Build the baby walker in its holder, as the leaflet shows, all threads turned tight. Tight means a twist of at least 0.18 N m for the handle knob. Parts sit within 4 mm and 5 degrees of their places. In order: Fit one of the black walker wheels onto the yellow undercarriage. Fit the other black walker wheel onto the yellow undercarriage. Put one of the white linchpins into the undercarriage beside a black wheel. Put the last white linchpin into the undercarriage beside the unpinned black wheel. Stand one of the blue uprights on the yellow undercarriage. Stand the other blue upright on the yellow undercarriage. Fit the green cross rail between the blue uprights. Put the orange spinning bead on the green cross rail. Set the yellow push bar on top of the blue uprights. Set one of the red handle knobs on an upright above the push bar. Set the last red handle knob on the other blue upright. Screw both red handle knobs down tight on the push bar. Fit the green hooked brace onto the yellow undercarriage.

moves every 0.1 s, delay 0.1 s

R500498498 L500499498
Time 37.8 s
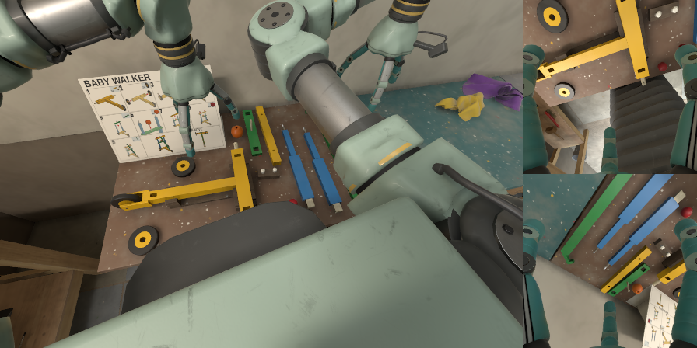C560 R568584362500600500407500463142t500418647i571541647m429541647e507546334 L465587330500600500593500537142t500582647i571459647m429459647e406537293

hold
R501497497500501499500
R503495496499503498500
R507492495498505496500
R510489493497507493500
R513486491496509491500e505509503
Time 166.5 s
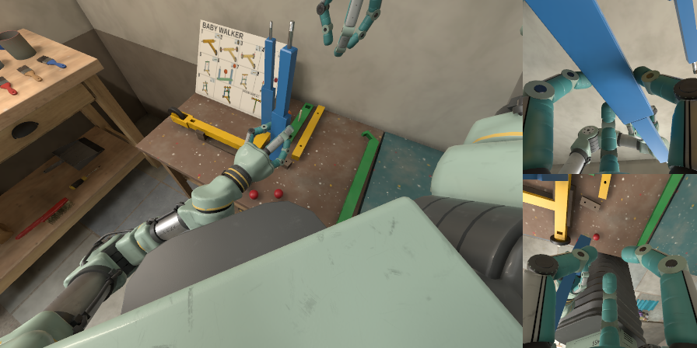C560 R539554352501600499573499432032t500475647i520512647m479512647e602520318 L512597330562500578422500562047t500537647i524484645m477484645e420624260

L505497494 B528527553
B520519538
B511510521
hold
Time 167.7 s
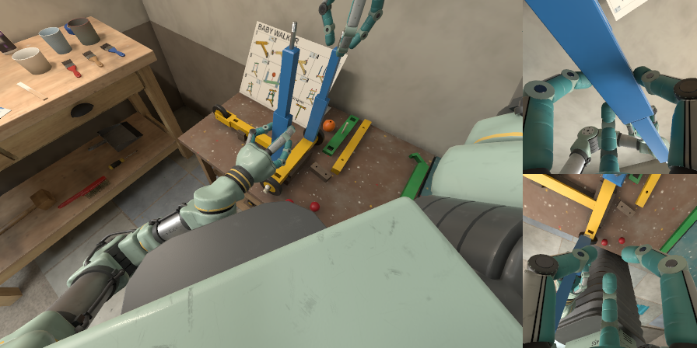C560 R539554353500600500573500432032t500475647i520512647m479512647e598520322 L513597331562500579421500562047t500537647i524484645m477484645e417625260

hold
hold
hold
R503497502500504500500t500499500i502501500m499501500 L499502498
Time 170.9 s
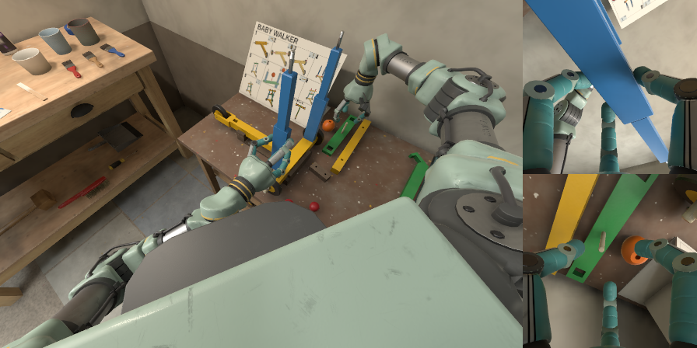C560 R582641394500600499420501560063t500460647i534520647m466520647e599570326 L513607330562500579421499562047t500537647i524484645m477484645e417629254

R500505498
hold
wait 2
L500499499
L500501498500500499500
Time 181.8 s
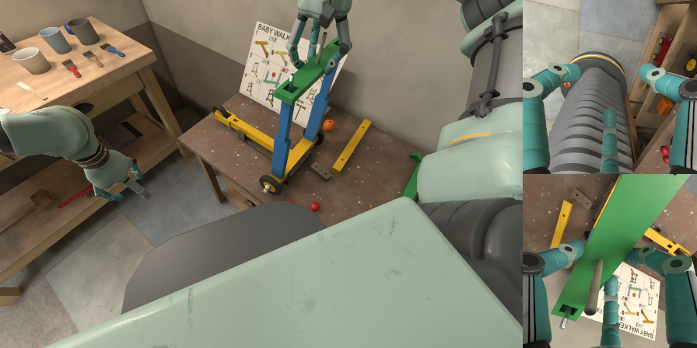C560 R527565355503600499421503561043t500461647i520514644m479514644e587530332 L409629309500600500496500600070t500543647i537479646m464479647e370538259

R500518499
R500527499
R500535499
R500539499
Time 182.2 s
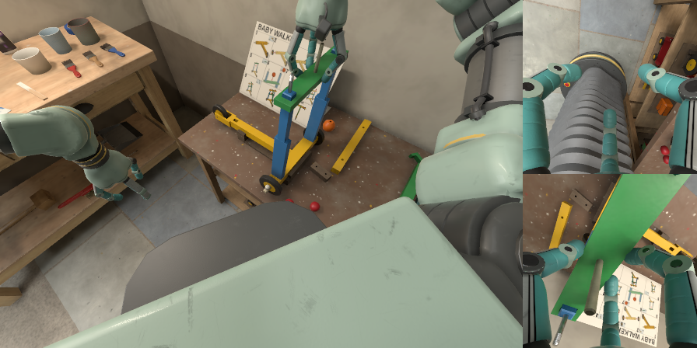C560 R527571355503600498421504561043t500461647i520514644m479514644e588533333 L409629309500600500496500600070t500543647i537479646m464479647e370538259

R500541498i499492499m500493499
R500541498
R500541498
R500540499
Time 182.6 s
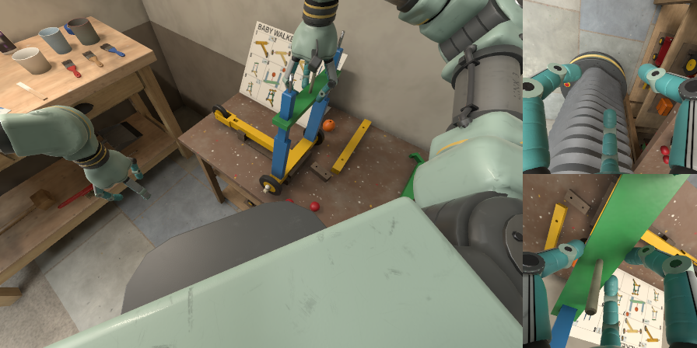C560 R527585355503600498421504561044t500461647i521514645m479514644e589542334 L409629309500600500496500600070t500543647i537479646m464479647e370538259

R501536499
R501530499
R500520498
R500511498
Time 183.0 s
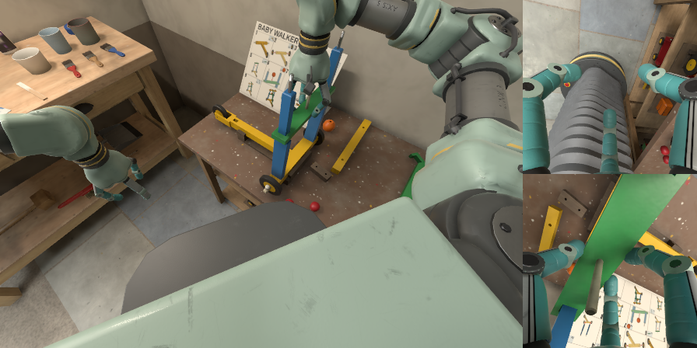C560 R527597355503600498421504561044t500461647i520514645m479514644e590550334 L409629309500600500496500600070t500543647i537479646m464479647e370538259

R500504498
hold
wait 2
R500499499t500506499i499496499m500497500
Rt500501500i499500500m501500500
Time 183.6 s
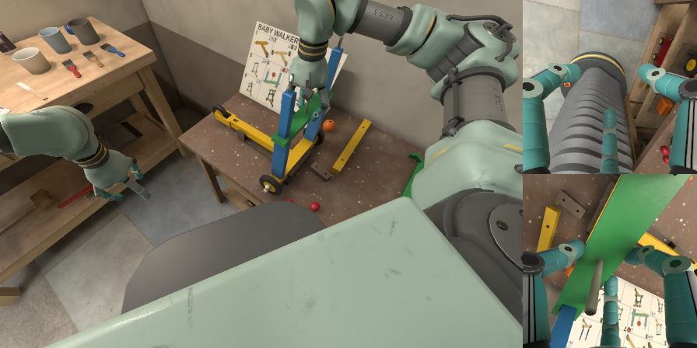C560 R527599355503600498421504561044t500461647i520514645m479514644e591552334 L409629309500600500496500600070t500543647i537479646m464479647e370538259

Rt500499500i501501500m499501500
Rt500497500i503501500m497501500
Rt500496500i504501500m496501500
Rt500493500i513506501m487506501
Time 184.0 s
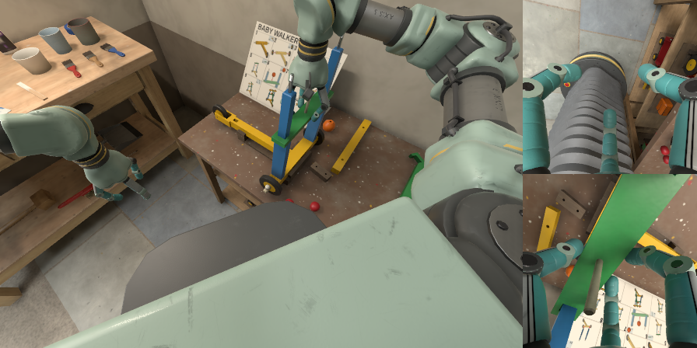C560 R527599355503600498421504561048t500458647i522516645m477515645e591552334 L409629309500600500496500600070t500543647i537479646m464479647e370538259

Rt500495499i514506501
Rt500500499m490505501
Rt500504500i506502501
Ri503501501m497501501
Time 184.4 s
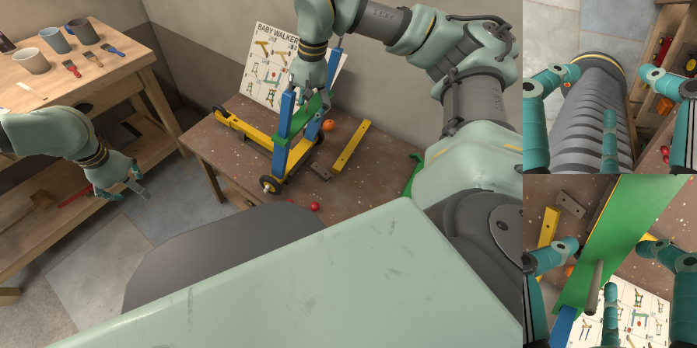C560 R527599355503600498421504561069t500454646i535521646m465521646e591552334 L409629309500600500496500600070t500543647i537479646m464479647e370538259

R500497499t500502500
R500493499i501500500
R500486498m499500500
R500478498
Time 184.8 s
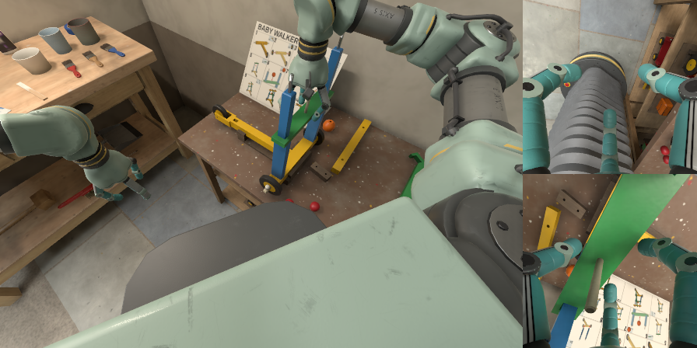C560 R527598355503600498421504561070t500457647i537522647m463522647e591552334 L409629309500600500496500600070t500543647i537479646m464479647e370538259

R500470498
R500462498
R503461496
R509465493
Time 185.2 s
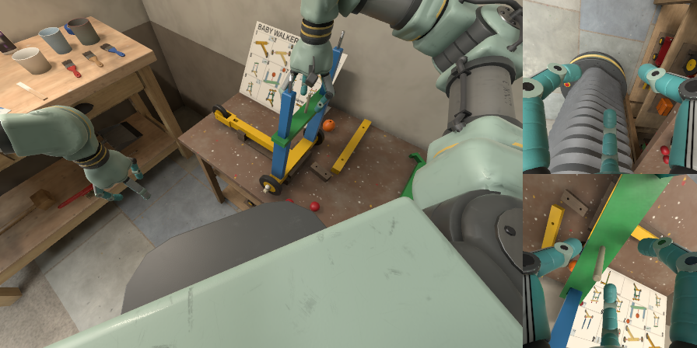C560 R527589355503600498421504561070t500457647i537522647m463522647e590547334 L409629309500600500496500600070t500543647i537479646m464479647e370538259

R518477487
R529491480
R541507476
R553522473
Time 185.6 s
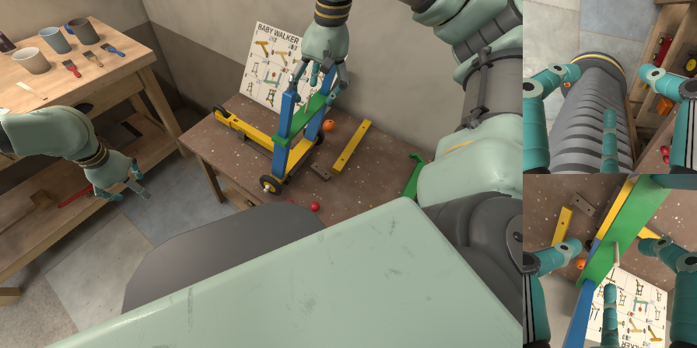C560 R533582351503600498421504561070t500457647i537522647m463522647e594542331 L409629309500600500496500600070t500543647i537479646m464479647e370538259

R561533476
R565540482
R565544492501500500500
R564546503503500499500
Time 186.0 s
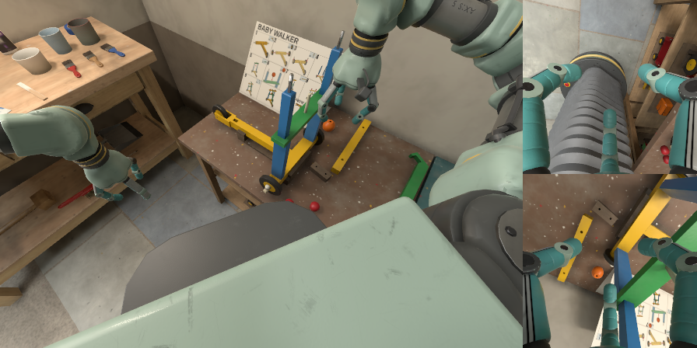C560 R552593344503600498421504561070t500457647i537522647m463522647e610548320 L409629309500600500496500600070t500543647i537479646m464479647e370538259

R561546516505500499500
R556546528507500498500
R549546539507500498500
R540545549507500498500
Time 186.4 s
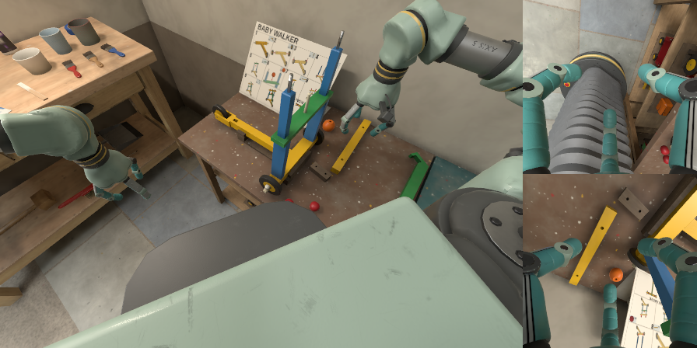C560 R571608350504600503421501561070t500457647i537522647m463522647e623553305 L409629309500600500496500600070t500543647i537479646m464479647e369538260

R530544557506501499500
R519543564504502499500
R507542567502503500500e467514541
R496540570499504501500e454518551
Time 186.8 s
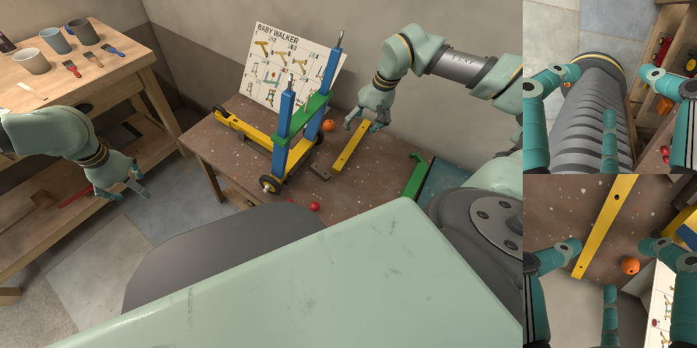C560 R581623369505600508422499562070t500457647i537522647m463522647e622557306 L409629309500600500496500600070t500543647i537479646m464479647e369538260

R487538568498504502500
R481536564496505503500
R478533555496504503500
R477529544496504503500
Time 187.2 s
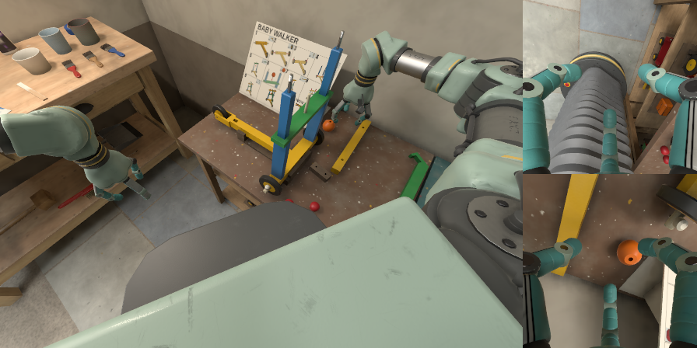C560 R578636390503600504425500566070t500457647i537522647m463522647e607563322 L409629309500600500496500600070t500543647i537479646m464479647e370538259

R480523532497503502500
R485517520
R491510510
R496505503
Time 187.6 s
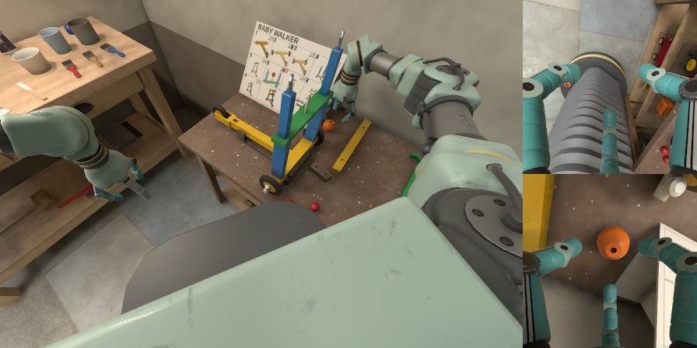C560 R573644400501600500427501568070t500457647i537522647m463522647e590569332 L409629308500600500496500600070t500543647i537479646m464479647e370538259

hold
hold
hold
hold
hold
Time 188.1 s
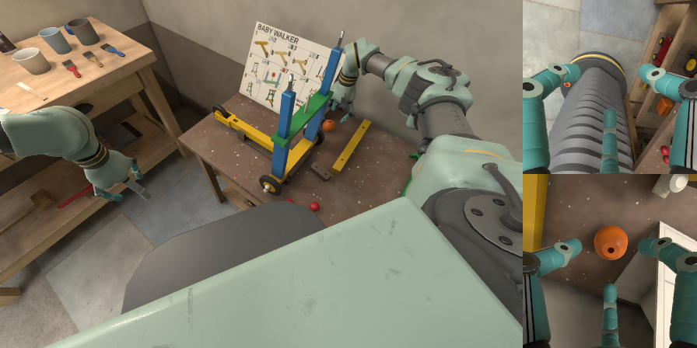C560 R572646401501600500427501568070t500457647i537522647m463522647e587570334 L409629309500600500496500600070t500543647i537479646m464479647e370538259

R498497499
L500499498
hold
hold
R499498498
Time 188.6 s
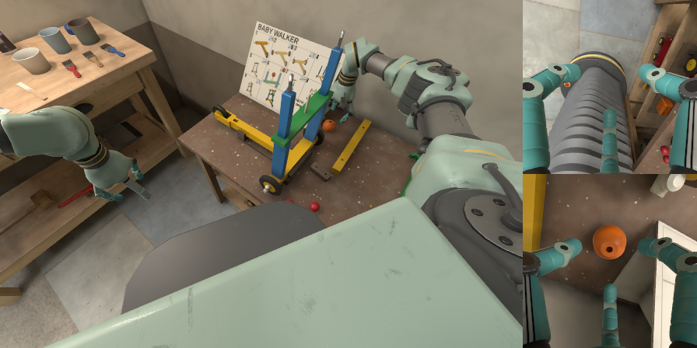C560 R572645401501600500427500568070t500457647i537522647m463522647e587570334 L409629308500600500496500600070t500543647i537479646m464479647e370538259

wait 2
R500502497500501501500t500502500i497498500m503498500
R500507497t500506499i493496499m507496499
R500516497t500502500i497498500m503498500
R499524497t500499500i502501500m499501500
R499528497
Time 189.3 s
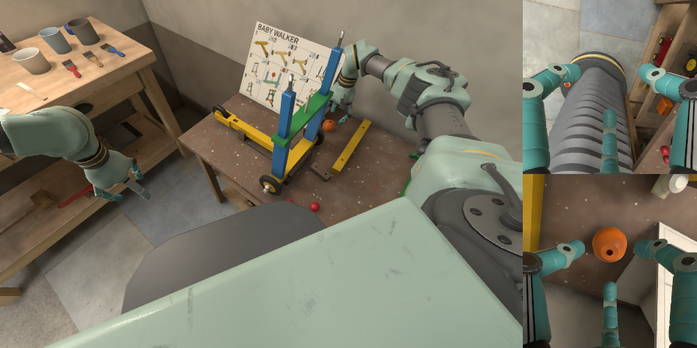C560 R572647401500600500428500569061t500461646i533519646m467519646e587571334 L409629308500600500496500600070t500543647i537479646m464479647e370538259

R500527498
R500521498
R500514498m499500500
R500508498
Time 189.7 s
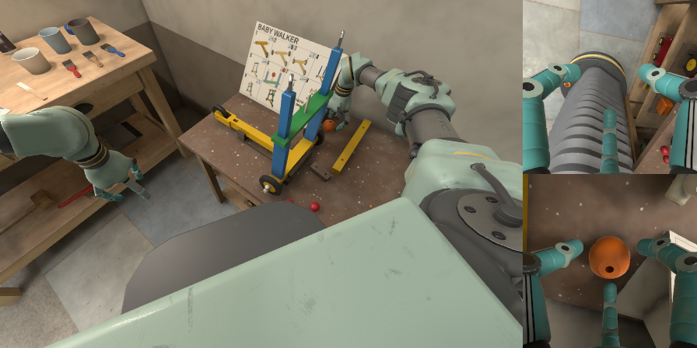C560 R572657401500600500428500569067t500458646i536521646m465521646e583576334 L409629308500600500496500600070t500543647i537479646m464479647e370538259

hold
R499499498
hold
hold
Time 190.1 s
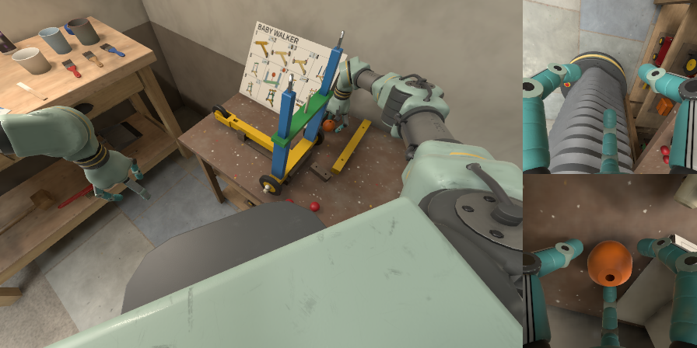C560 R572659401500600500428500569067t500458646i536521646m464521646e582578334 L409629308500600500496500600070t500543647i537479646m464479647e370538259

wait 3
R500498498
hold
hold
Rt500508500i493496500m507496500
Rt500512500i490494500m510494500
Rt500512500i490494500m510494500
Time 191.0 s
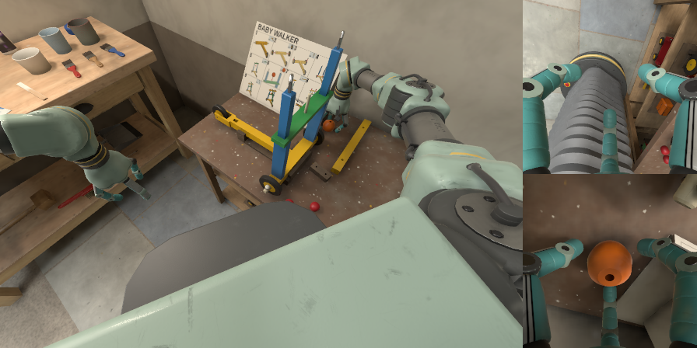C560 R572659401500600500428500569065t500460646i535521646m465520646e582578334 L409629308500600500496500600070t500543647i537479646m464479647e370538259

Rt500504500i496498500m503498500
Rt500502499i496498499m504498499
Rt500505498i492495497m508495497
Rt500508497i490494496m511494496
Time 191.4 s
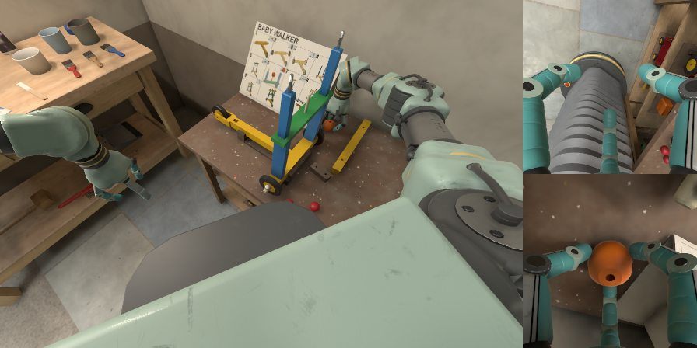C560 R572659401500600500428500569048t500469646i528516647m472516646e582578334 L409629308500600500496500600070t500543647i537479646m464479647e370538259

hold
R500495497
R500492497
R500485498
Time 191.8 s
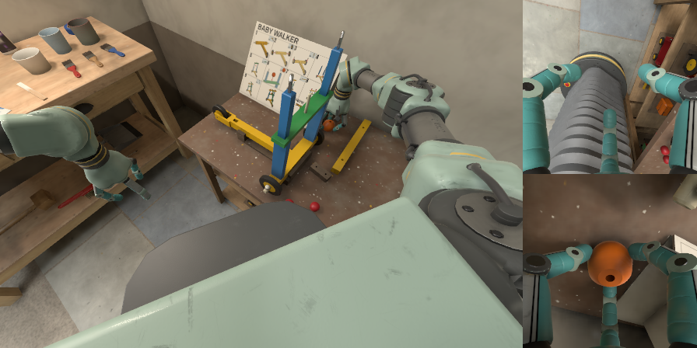C560 R572659401500600500428500569046t500470646i527515646m473515646e582578334 L409629308500600500496500600070t500543647i537479646m464479647e370538259

R500478498
R500475498
R500477498
R499483498
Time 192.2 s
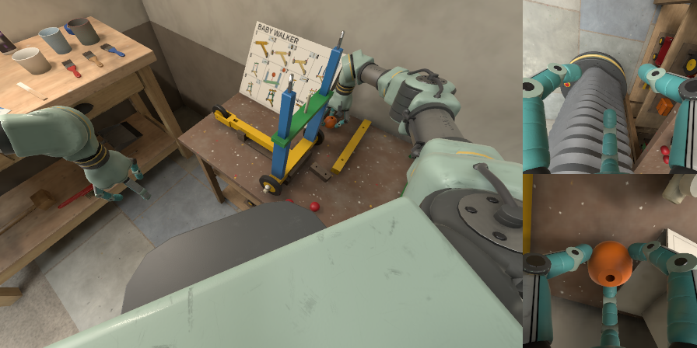C560 R572653401500600500428500569046t500470646i527515646m473515646e585575333 L409629308500600500496500600070t500543647i537479646m464479647e370538259

hold
hold
hold
hold
R500493493
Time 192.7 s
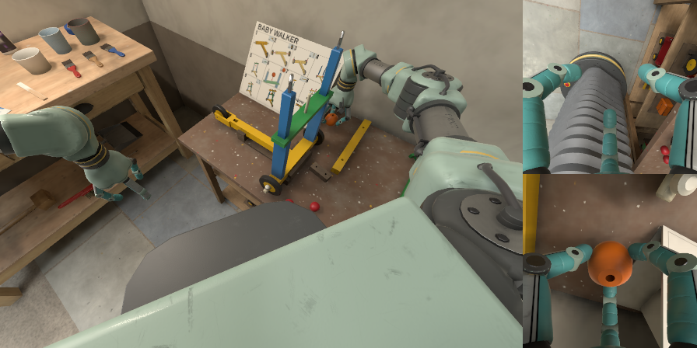C560 R572650401500600500428500569046t500470646i527515646m473515646e586573333 L409629308500600500496500600070t500543647i537479646m464479647e370538259

R501487487
R503477476
R504467466
R504455454500500501500
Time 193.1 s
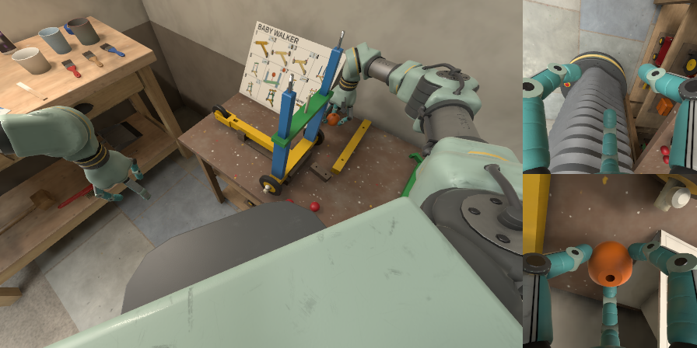C560 R573646397500600500428500569046t500470646i527515646m473515646e591571331 L409629308500600500496500600070t500543647i537479646m464479647e370538259

R503446445500499501500
R500440440500497501500
R496437439500494500500
R491436441500487499500
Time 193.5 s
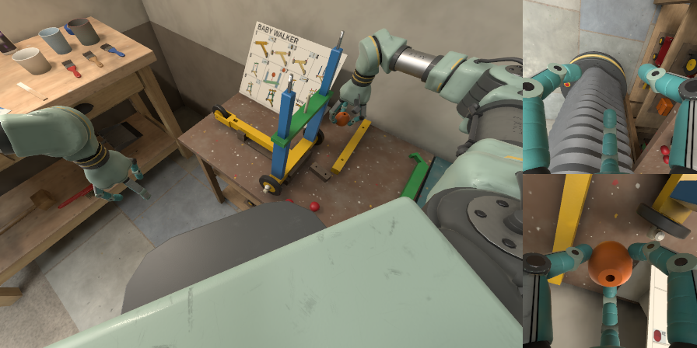C560 R573630381499600501426499568046t500470646i527515646m473515646e608563321 L409629308500600500496500600070t500543647i537479646m464479647e369538259

R487436444501480498500
R482437448501472498500
R478439453502465498500
R472440458501458498500
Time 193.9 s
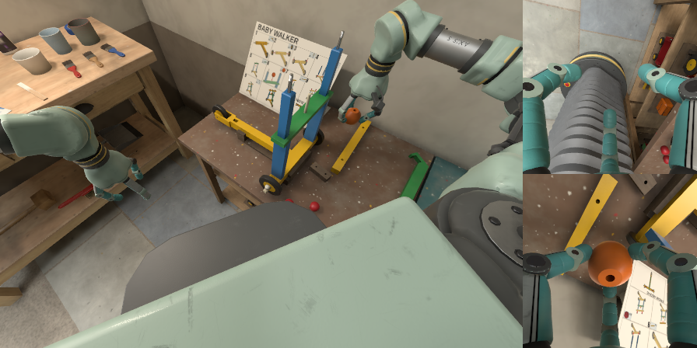C560 R569610363501600503414499550046t500470646i527515646m473515646e618555312 L409629309500600500496500600070t500543647i537479646m464479647e369538259

R466441463500453498500
R458441470498452498500
R451441476497454499500e472470528
R444443486496460500500
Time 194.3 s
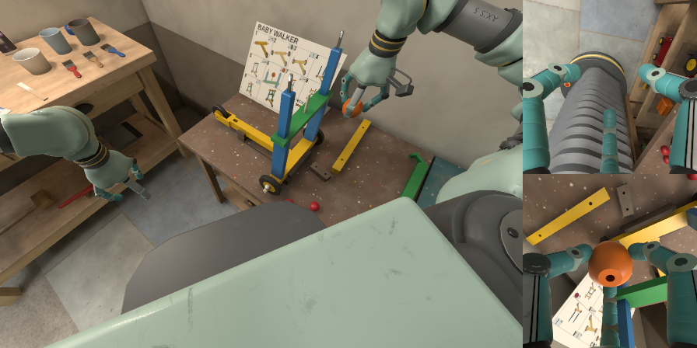C560 R559592352501600504400501503046t500470646i527515646m473515646e617549312 L409629309500600500496500600070t500543647i537479646m464479647e369538260

R440447493496468500500
R440456501497477500500
R445467506498485501500
R455480508498492501500
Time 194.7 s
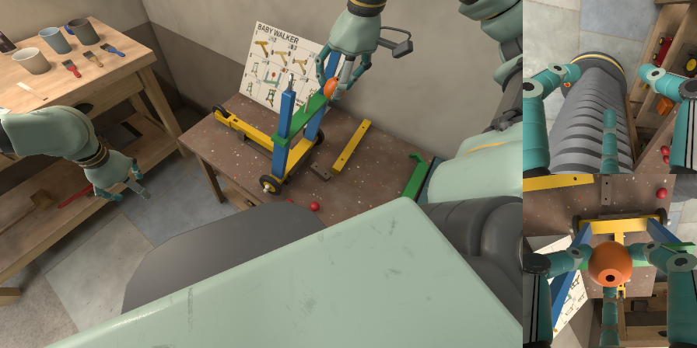C560 R541576350500600501405501468046t500470646i527515646m473515646e605538323 L409629309500600500496500600070t500543647i537479646m464479647e370538259

R466491508
R480499505
R490503502
R497503500
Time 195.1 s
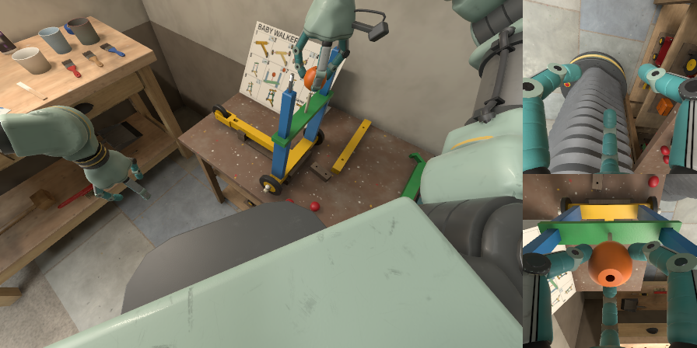C560 R530573353500600499407499463046t500470646i527515646m473515646e594534330 L409629308500600500496500600070t500543647i537479646m464479647e370538259

R499502499
R500500499501500500500
hold
hold
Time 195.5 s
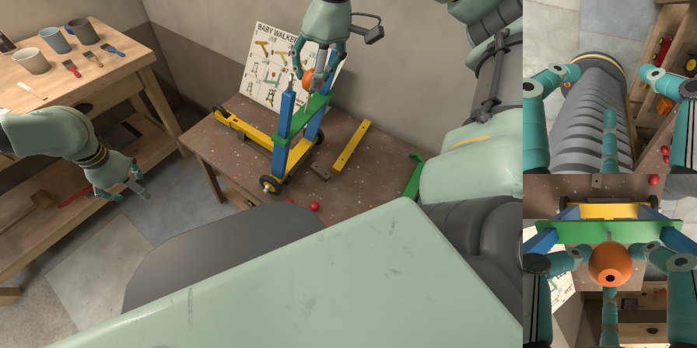C560 R529574353500600499407499463046t500470646i527515646m473515646e593535330 L409629309500600500496500600070t500543647i537479646m464479647e370538259

hold
hold
Ri490496497m509494497
R501499499
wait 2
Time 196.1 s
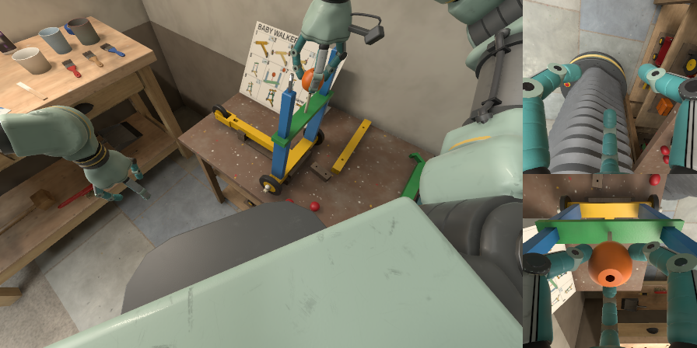C560 R529574353500600500407500463046t500470646i527516646m473515646e593535330 L409629309500600500496500600070t500543647i537479646m464479647e370538259

R500500499
R500502498
R500504498
R501506498
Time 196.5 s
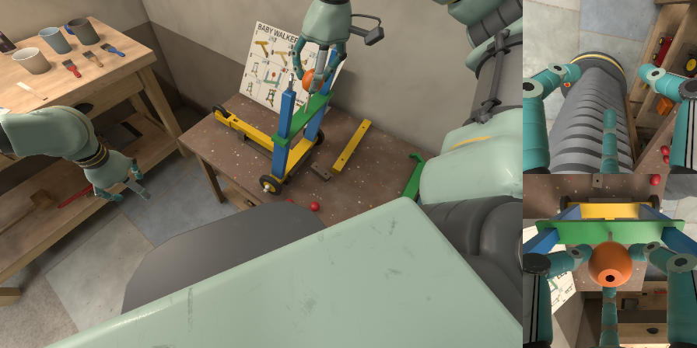C560 R529575353500600500407500463046t500470646i527516646m473515646e593535330 L409629309500600500496500600070t500543647i537479646m464479647e370538259

R501507498
R501508498
R500510498
R500513499
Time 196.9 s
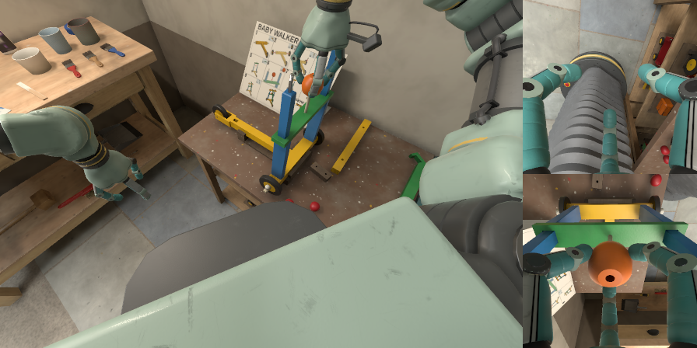C560 R530577353500600500407500463046t500470646i527516646m473515646e594537330 L409629309500600500496500600070t500543647i537479646m464479647e370538259

R500517499
R500520499
R500522499
R500523498i491494497m510495497
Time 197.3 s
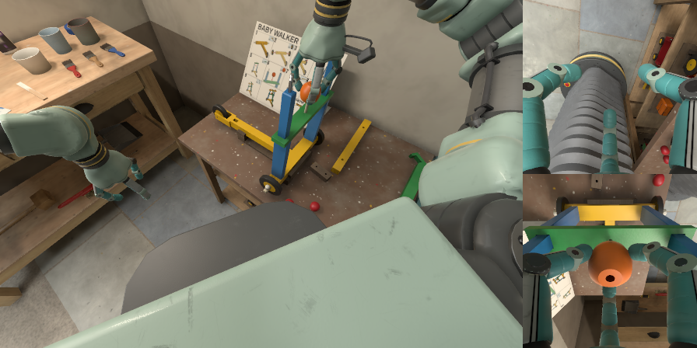C560 R530583353500600500407500463046t500470646i527516646m473515646e594540331 L409629309500600500496500600070t500543647i537479646m464479647e370538259

R500521499
R500518498
R500513499
R500508498
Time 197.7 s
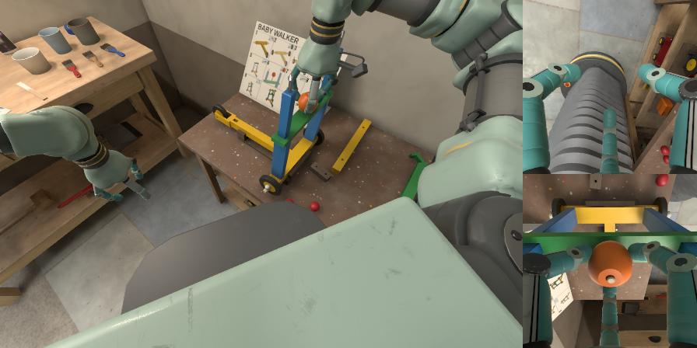C560 R530590353500600500407500463046t500470646i527515646m473515646e595544331 L409629309500600500496500600070t500543647i537479646m464479647e370538259

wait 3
R500500499t500503499i495497498m505497498
Rt500501500i499500500m501500500
Rt500499500i501501500m499501500
Rt500497500i502501500m498501500
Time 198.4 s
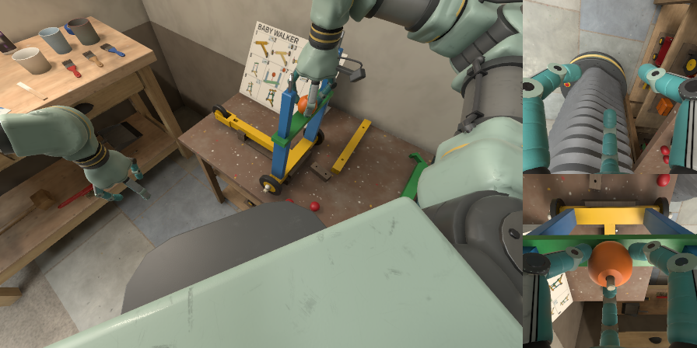C560 R530592353500600500407500464047t500469646i528516646m472516646e595546331 L409629309500600500496500600070t500543647i537479646m464479647e370538259

R500499499t500496500i503502500m497502500
Rt500494500i505503500m495503500
Rt500495500
Rt500496500
